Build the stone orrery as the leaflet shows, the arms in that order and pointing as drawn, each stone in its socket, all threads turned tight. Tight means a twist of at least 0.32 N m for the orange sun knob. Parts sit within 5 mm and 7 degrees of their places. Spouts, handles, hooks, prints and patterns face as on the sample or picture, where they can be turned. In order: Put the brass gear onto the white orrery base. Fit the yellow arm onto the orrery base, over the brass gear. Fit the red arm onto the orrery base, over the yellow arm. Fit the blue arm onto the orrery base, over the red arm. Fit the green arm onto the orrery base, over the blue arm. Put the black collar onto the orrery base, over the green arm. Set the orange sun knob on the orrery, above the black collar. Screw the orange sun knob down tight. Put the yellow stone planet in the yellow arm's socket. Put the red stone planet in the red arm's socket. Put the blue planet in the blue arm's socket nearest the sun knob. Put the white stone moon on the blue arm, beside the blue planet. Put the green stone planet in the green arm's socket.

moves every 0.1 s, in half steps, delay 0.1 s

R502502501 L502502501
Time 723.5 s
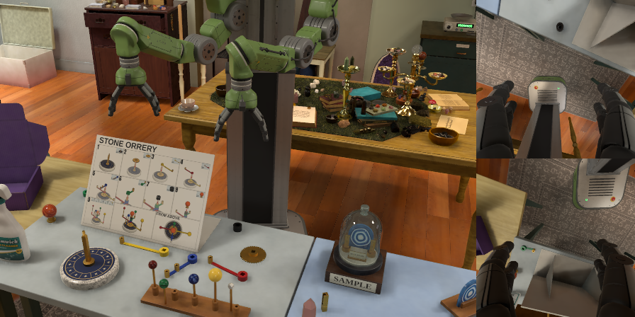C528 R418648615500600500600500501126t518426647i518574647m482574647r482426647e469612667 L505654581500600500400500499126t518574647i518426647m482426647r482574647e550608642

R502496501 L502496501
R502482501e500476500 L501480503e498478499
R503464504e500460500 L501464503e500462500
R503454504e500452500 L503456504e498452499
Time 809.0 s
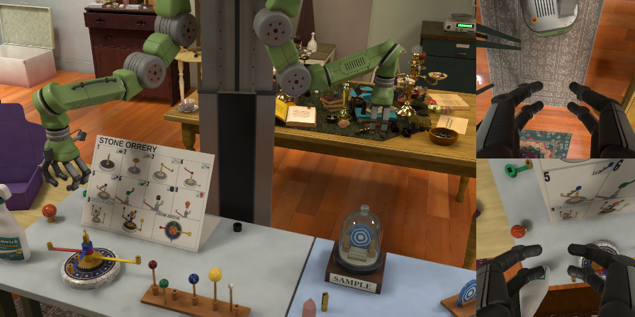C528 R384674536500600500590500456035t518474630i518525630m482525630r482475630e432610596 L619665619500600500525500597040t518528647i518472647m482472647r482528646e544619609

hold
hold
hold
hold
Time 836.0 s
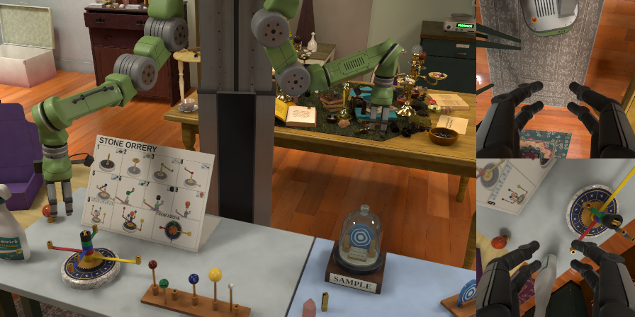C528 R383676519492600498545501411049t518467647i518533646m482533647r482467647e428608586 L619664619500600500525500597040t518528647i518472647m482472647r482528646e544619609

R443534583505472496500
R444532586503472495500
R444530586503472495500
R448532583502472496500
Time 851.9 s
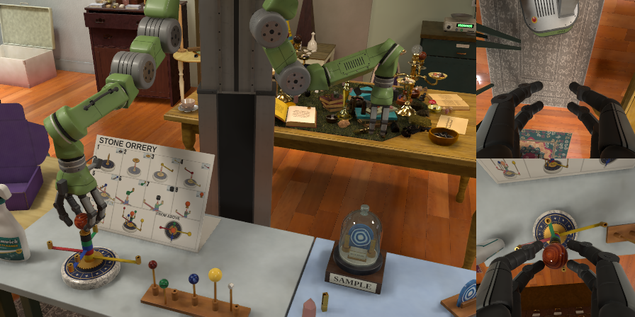C528 R407673495500600500598500478037t519474646i518526646m482526646r482473646e432601568 L619665619500600500525500597040t518528647i518472647m482472647r482528646e544618609

R499502502500396500500
R499502502500396500500
R502500501500396500500
R502500501500396500500
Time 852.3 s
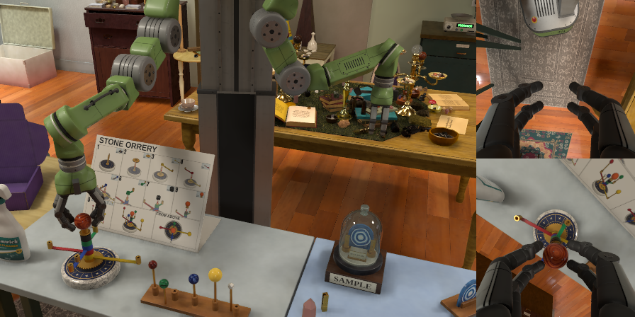C528 R407673495500600500585500553037t519474646i518526646m482526646r482473646e432603568 L619665619500600500525500597040t518528647i518472647m482472647r482528646e544618609

R500500500500396500500
R499502502500398500500
R499502502497398501500
R501502503497420501500
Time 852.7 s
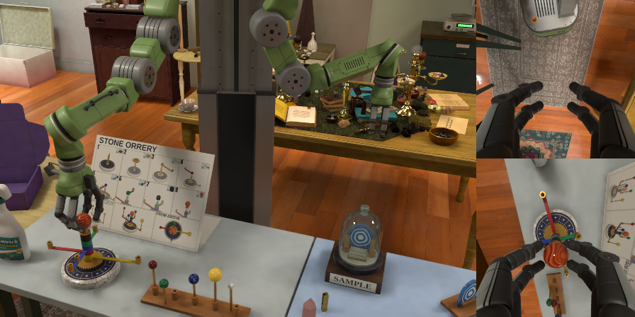C528 R407673495500600500523500597037t519474646i518526646m482526646r482473646e432605568 L619665619500600500525500597040t518528647i518472647m482472647r482528646e544618609

R501500503500460500500
hold
R499502502
hold
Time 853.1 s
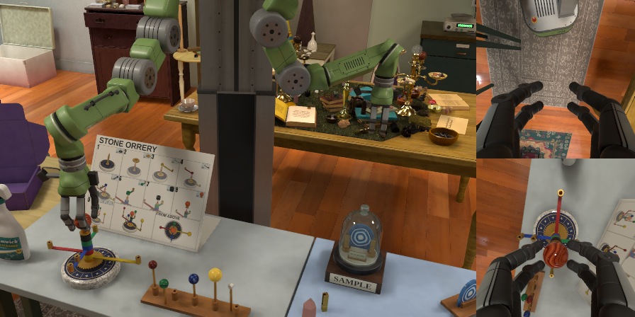C528 R407673495500600500505500600037t519474646i518526646m482526646r482473646e432605568 L619665619500600500525500597040t518528647i518472647m482472647r482528646e544618609

Rt500504500i500495500m500495500r500504500
Rt500510500i500490500m500490500r500510500
Rt500511500i500489500m500489500r500511500
Rt500502499i500497499m500497499r500503499
Rt500510495i500483493m500484493r500514494
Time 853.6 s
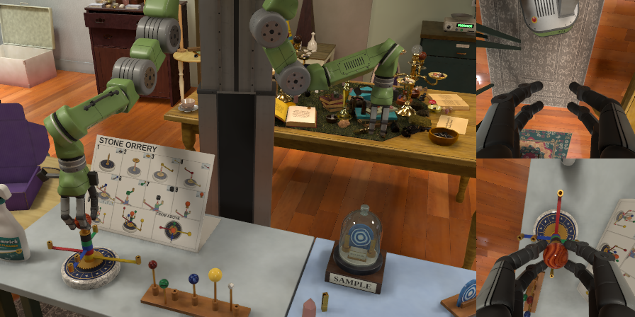C528 R407673495500600500506500600025t519480647i518521647m482520647r482480647e432605568 L619665619500600500525500597040t518528647i518472647m482472647r482528646e544618609

Rt500519491i500471485m500472486r500526487
R500502500500508500500t500522490i500468484m500470484r500530485
R500502500500524500500m500471486r500528486
R500502500500550500500i500470485m500472486
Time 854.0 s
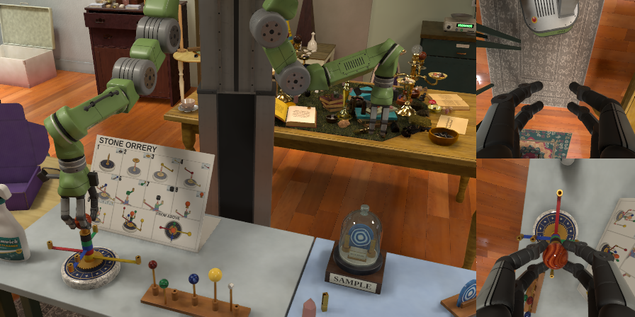C528 R407673495500600500510500599021t519482645i518518645m482517645r482483645e432605568 L619665619500600500525500597040t518528647i518472647m482472647r482528646e544618609

R500502500500580500500t499519491r500527487
R500502500500598500500
R500502500500604500500t499522489i500466481m500468482r500531483
R499500502500604500500t499525487i500462478m500464479r500535480
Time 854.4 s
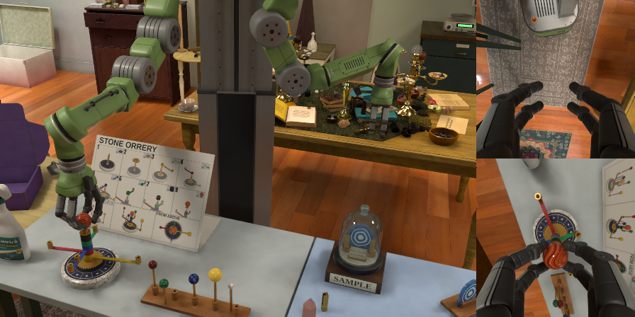C528 R407673495500600500566500575021t519482645i518518645m482517645r482483645e432603568 L619665619500600500525500597040t518528647i518472647m482472647r482528646e544618609

R499500502500604500500t499528485i500458474m500461476r500538477
R499500502500606500500i500459474
R501500503500606500500
R501500503500606500500
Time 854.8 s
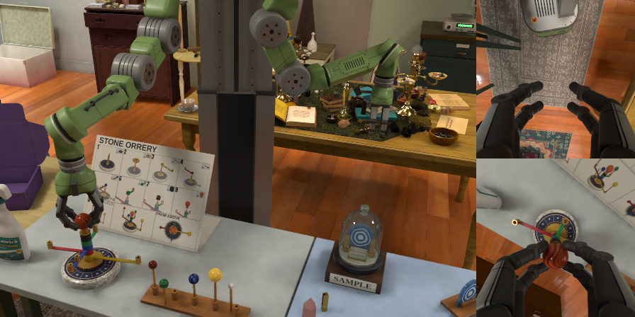C528 R407673495500600500600500506020t519482645i518518645m482516644r482483644e432601568 L619665619500600500525500597040t518528647i518472647m482472647r482528646e544618609

R501500503500604500500
R501500503500604500500
R501500503500606500500
R502500501500606500500
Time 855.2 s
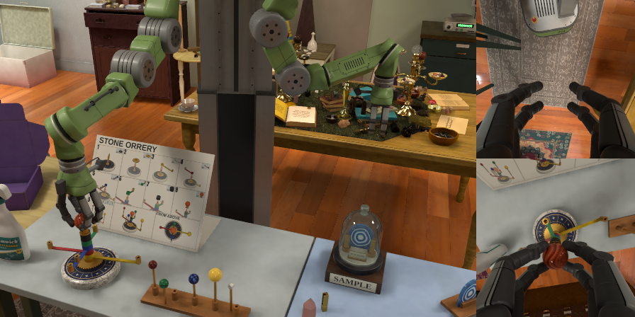C528 R407673495500600500575500433019t519482645i518518645m482516644r482483644e432598567 L619664619500600500525500597040t518528647i518472647m482472647r482528646e544618609

R502500501500604500500
R502500501498604499500
R502500501498604499500e500494500
R502500501500606500500
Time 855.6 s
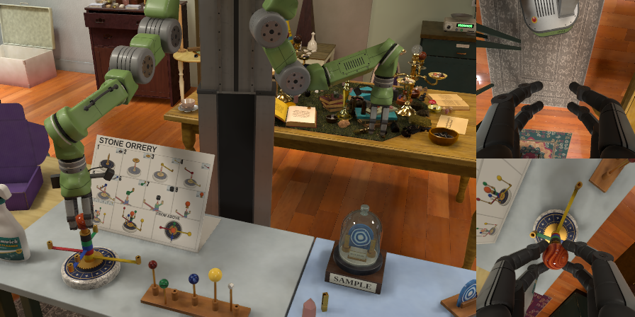C528 R407673495500600500505500400019t519482645i518518645m482516644r482483644e432596567 L619664619500600500525500597040t518528647i518472647m482472647r482528646e544619609

R502500501500606500500
R502500501498606499500
R502500501498604499500
R502500501500604500500e501494498
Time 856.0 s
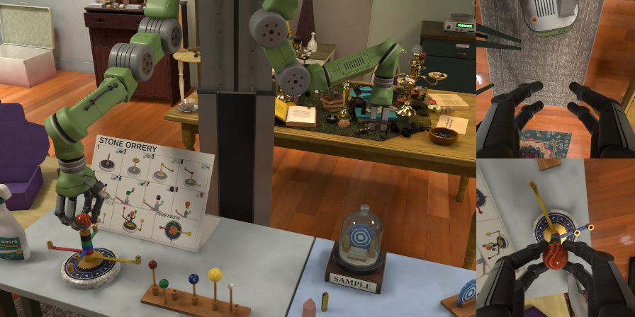C528 R407673495500600500432500426019t519482645i518518645m482516644r482483644e431594566 L619664619500600500525500597040t518528647i518472647m482472647r482528646e544619609

R503500499500606500500e500500500
R503498499500606500500
R503498499498604499500e500500500 Le500496500
R503500499498604499500
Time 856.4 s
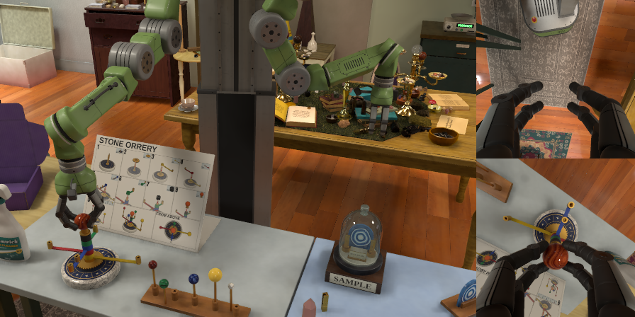C528 R407673495500600500400500496019t519482645i518518645m482516645r482483644e431594566 L619664619500600500525500597040t518528647i518472647m482472647r482528646e544619609

R503498499500606500500e500494500
R501498498500606500500e500502500 Le500496500
R501498498500606500500
R501498498500582500500
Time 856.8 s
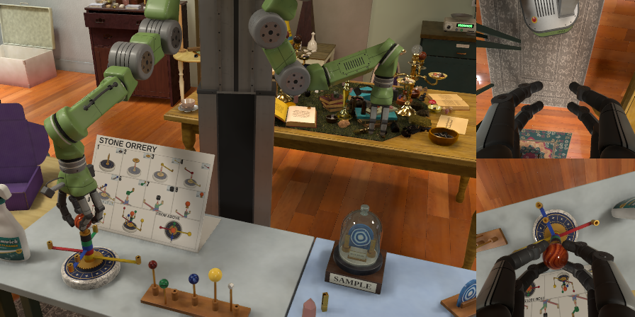C528 R407673495500600500427500568019t519482645i518518645m482516644r482483644e431594566 L619665619500600500525500597040t518528647i518472647m482472647r482528646e544618609

R501498498500540500500
hold
hold
Rt499522490i501467483m501469484r501530485
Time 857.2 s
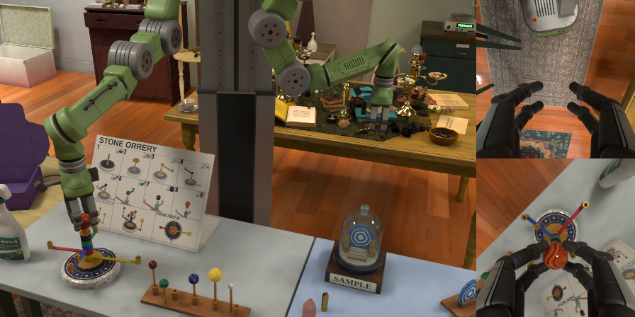C528 R407673495500600500449500586020t519482645i518518645m482516645r482483644e431593566 L619665619500600500525500597040t518528647i518472647m482472647r482528646e544618609

Rt500508497i500488496m500489496r500511496
Rt500499500i500500501m500500501r500500501
R500498500t500499500i500501500m500501500r500499500
Rt500498500i500501500m500501500r500499500
Rt500498500i500501499m500501499r500498499
Rt500498499i500501499m500501499r500498499
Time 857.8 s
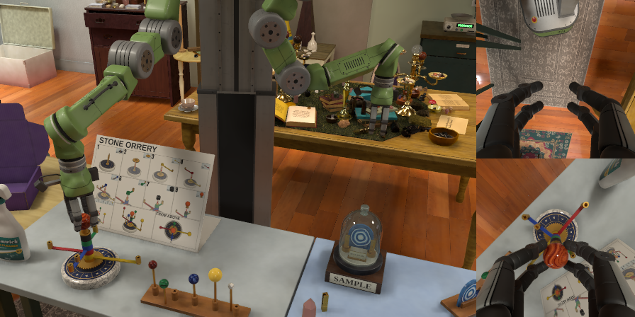C528 R407673495500600500448500586027t520479645i518522646m482520645r482480645e431593566 L619665619500600500525500597040t518528647i518472647m482472647r482528646e544618609

Ri500501499m500501499
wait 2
R499500502499496502500t500501501
R500500500499476502500
R500500500498450499500
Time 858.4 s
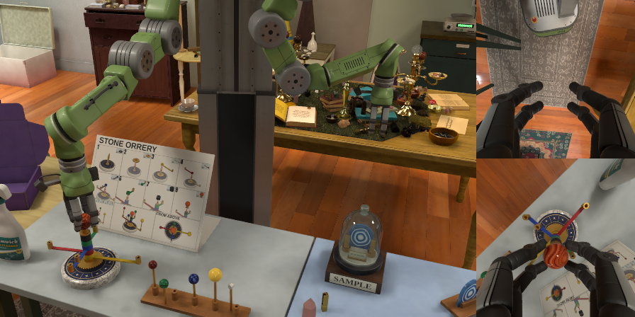C528 R407673495500600500442500581028t520479645i518523645m482521645r482479644e431593566 L619665619500600500525500597040t518528647i518472647m482472647r482528646e544618609

R499502502500424500500
R499502502500406500500i500499500
R500502500500398500500
R500500500500396500500m500499499
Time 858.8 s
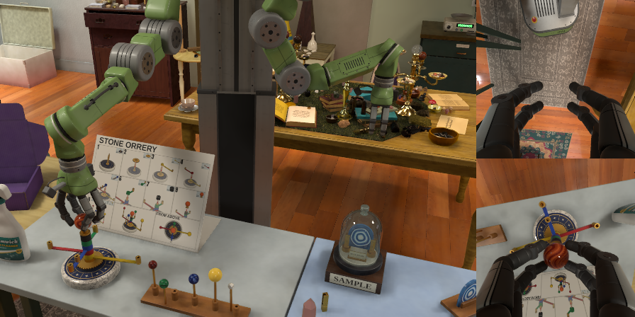C528 R407673495500600500404500529027t520479645i518522645m482521645r482479644e431595567 L619665619500600500525500597040t518528647i518472647m482472647r482528646e544618609

R501502503500396500500m500499500
R500502500500396500500
R500502500500396500500m500499500
R502500501500396500500
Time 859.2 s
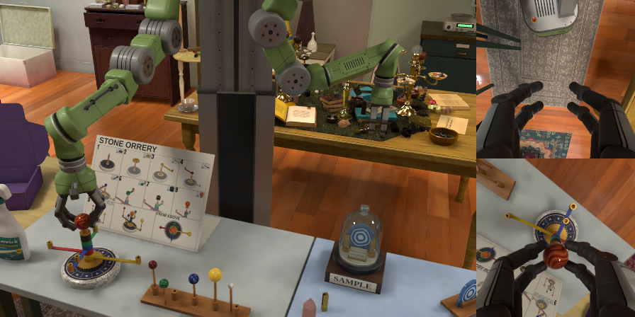C528 R407673495500600500412500453027t520479645i518522645m482521645r482478644e432597567 L619665619500600500525500597040t518528647i518472647m482472647r482528646e544618609

R502500501498394499500
R499502502498396499500r500501500
R499502502500396500500m500498500
R502502501500396500500
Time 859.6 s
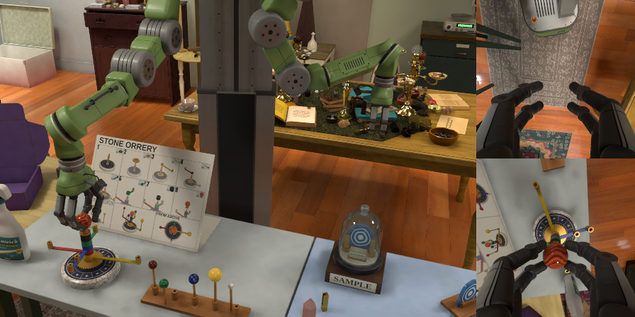C528 R407673495500600500471500404027t520479645i518522645m482520645r482478645e432599567 L619665619500600500525500597040t518528647i518472647m482472647r482528646e544618609

R502502501500394500500
R501502503500396500500r500501500
R501500503500396500500
R501502503499396502500
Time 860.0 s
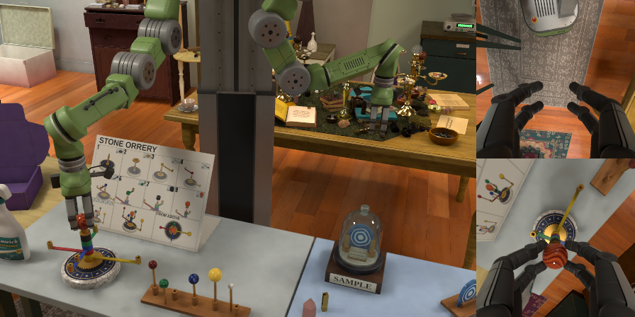C528 R407673495501600500547500412027t520479645i518522645m482520645r482478645e432601568 L619665619500600500525500597040t518528647i518472647m482472647r482528646e544618609

R502502501499396502500m500500501r500502500
R501502503500396500500
R499502502500396500500t499500499
R500502500500396500500
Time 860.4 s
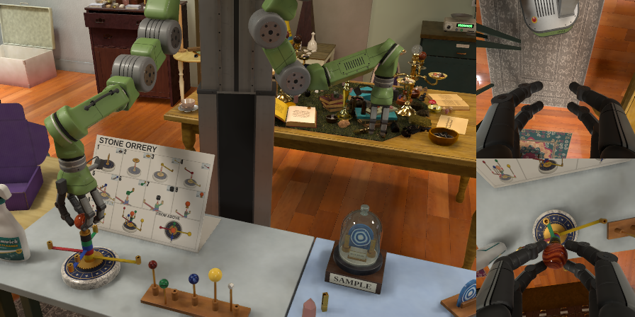C528 R407673495500600500596500471027t519479645i518522645m482520646r482478645e432603568 L619665619500600500525500597040t518528647i518472647m482472647r482528646e544618609

R500500500500394500500t499499499m500500499
R500500500500394500500
R499500502499396502500
R501502503499396502500
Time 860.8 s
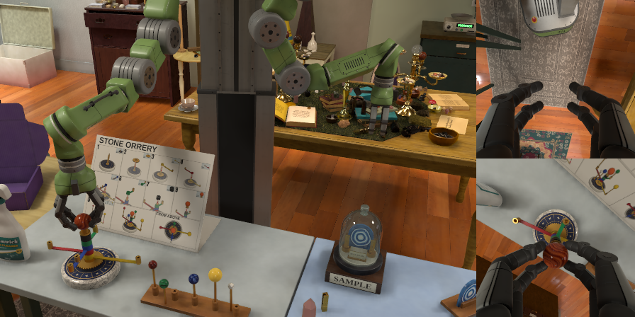C528 R407673495500600500588500547029t519478644i518523645m482520645r482479645e432605568 L619665619500600500525500597040t518528647i518472647m482472647r482528646e544618609

R501502503500396500500t501501501r500499500
R499502502500396500500
R499500502500396500500
R499500502500402500500
